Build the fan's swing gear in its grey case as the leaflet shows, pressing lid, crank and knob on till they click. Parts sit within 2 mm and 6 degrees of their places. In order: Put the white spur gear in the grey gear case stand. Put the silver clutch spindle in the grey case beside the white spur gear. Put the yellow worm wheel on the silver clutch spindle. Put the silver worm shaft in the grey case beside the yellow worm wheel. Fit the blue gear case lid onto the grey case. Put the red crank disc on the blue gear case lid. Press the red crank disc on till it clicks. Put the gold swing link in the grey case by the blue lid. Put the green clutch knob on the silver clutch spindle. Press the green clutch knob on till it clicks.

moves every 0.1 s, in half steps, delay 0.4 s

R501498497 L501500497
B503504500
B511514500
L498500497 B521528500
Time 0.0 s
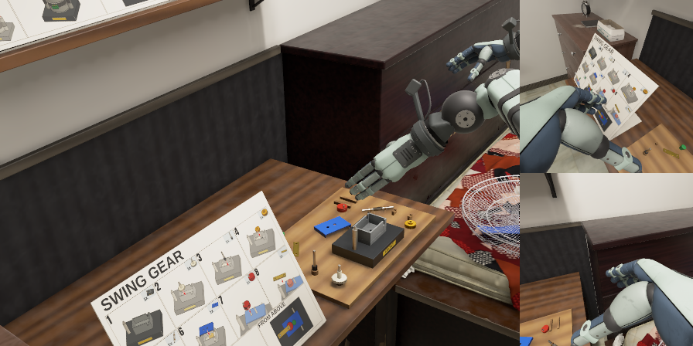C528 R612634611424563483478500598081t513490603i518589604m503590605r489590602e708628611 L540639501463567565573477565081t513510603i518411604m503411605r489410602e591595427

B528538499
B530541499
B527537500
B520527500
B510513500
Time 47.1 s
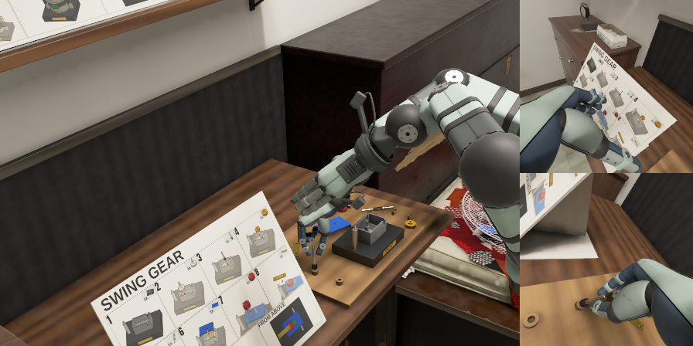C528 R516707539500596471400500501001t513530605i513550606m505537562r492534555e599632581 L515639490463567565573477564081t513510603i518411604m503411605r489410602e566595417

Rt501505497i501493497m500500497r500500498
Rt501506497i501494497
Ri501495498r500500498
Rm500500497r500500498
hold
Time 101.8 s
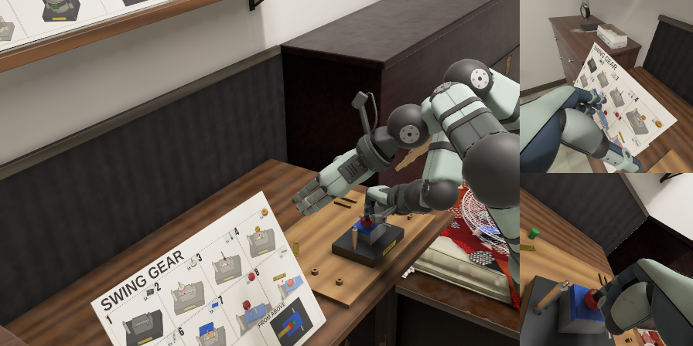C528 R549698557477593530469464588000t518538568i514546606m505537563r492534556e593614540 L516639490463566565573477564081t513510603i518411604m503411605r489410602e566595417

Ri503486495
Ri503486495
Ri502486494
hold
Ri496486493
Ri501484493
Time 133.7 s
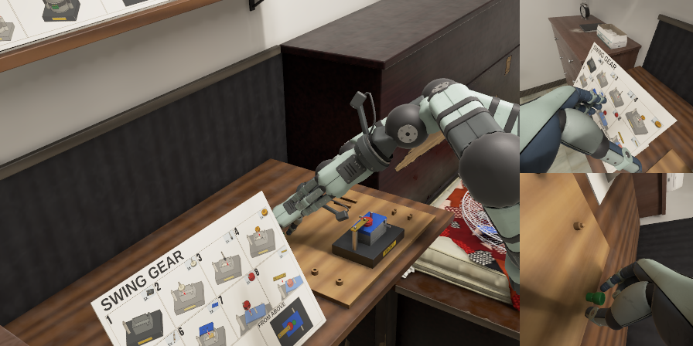C528 R499715569478589539413500451015t513521605i513559605m505537563r492534556e590632565 L515639490463567565573477564081t513510603i518411604m503411605r489410602e566595417

Rt500505500i500496500
Rt500502500i500499500
Rt500504499i500496499m500500499r500500499
Rt501508497i501491497m500500497r500500497
hold
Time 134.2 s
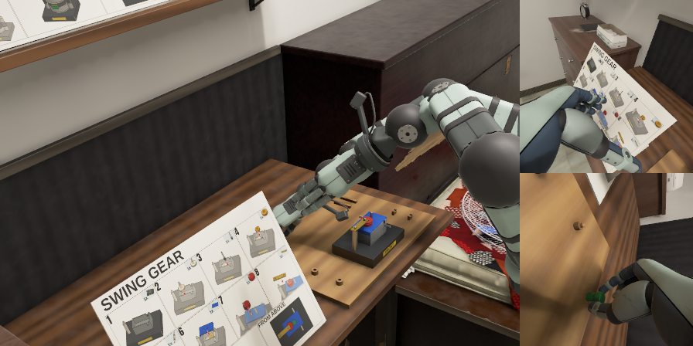C528 R499715569478589539413500451005t513527605i513554606m505536563r492534556e590632565 L515639490463567565573477564081t513510603i518411604m503411605r489410602e566595417

Rt501509497i502490497m500500497
Ri501491498m500500497r500500498
Rr500500498
Rm500500497r500500498
R504494500
R509480500500496500500m500500497r500500498
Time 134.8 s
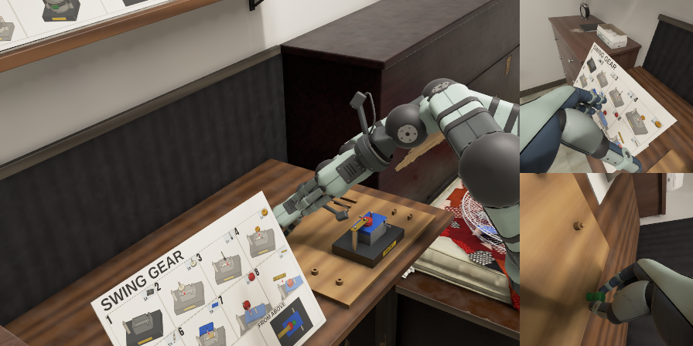C528 R499715569478589539413500451004t513528604i513553605m505537559r492534553e590632565 L515639490463567565573477564081t513510603i518411604m503411605r489410602e566595417

R520460498501490502500
R547446494500482500500e537446529
R574438493500478500500m500500498r500501498
R591438490500474500500
R602444489500472500500
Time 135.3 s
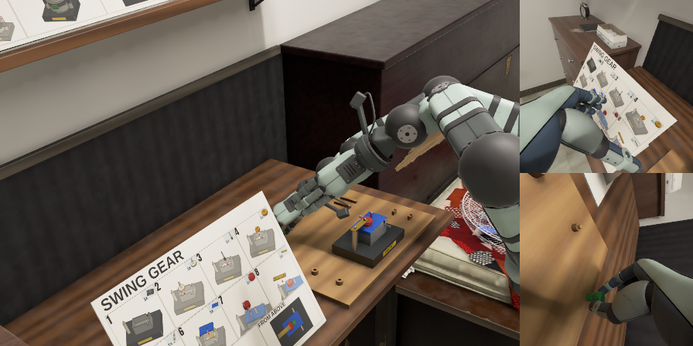C528 R501711569477589539414500448004t513528604i513553605m506537555r492534550e591628566 L515639490464567565573477564081t513510603i518411604m503411605r489410602e566595417

R605452487499472498500
R606458488501472497500m500501499r500501499
R606462488502474499500
R605468487500474500500
R594476488499476498500
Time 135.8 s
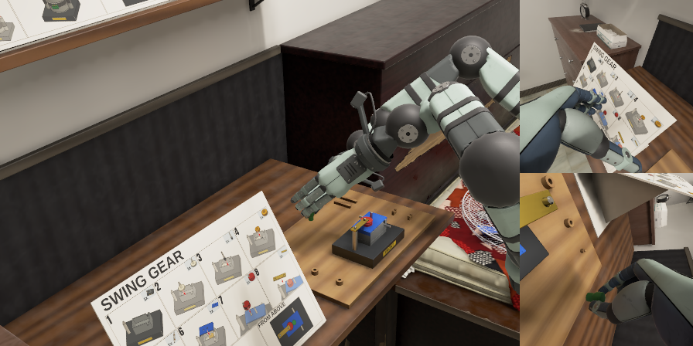C528 R523697566468589532428500430004t513528604i513553605m506537553r492535548e609609575 L515639490463567565573477564081t513510603i518411604m503411605r489410602e566595417

R580486491499480498500e560486521
R561500493501486497500e542496518
R541510495
R521510497500498500500
R508502498
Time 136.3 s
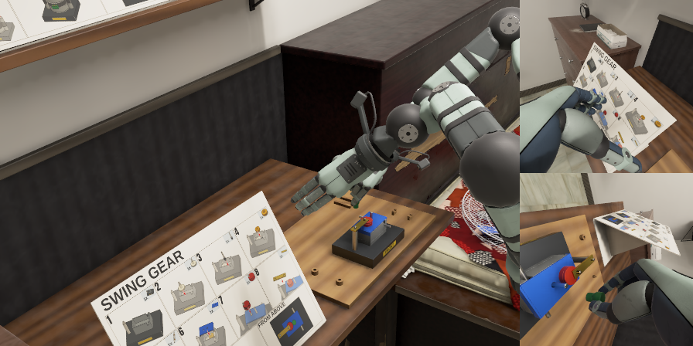C528 R547689562462589525446500416005t513528604i513553605m506538552r492536547e629599580 L515639490463567565573477564081t513510603i518411604m503411605r489410602e566595417

hold
hold
hold
hold
hold
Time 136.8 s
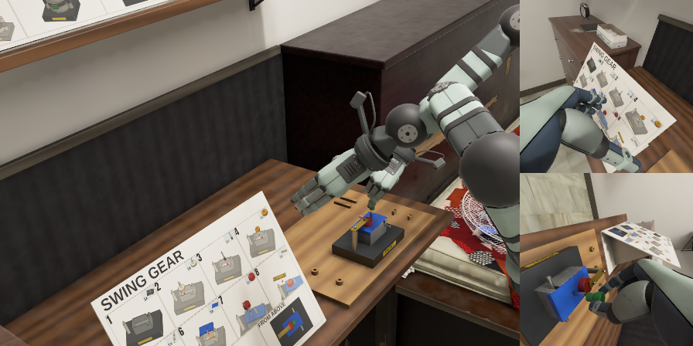C528 R553691561461589524448500414005t513528604i513553605m506538552r492536547e633599582 L515639490463567565573477564081t513510603i518411604m503411605r489410602e566595417

hold
R501500497
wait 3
R503500501498500501500
R500502500496500500500
R500506500494500501500
R500508500
R502510499
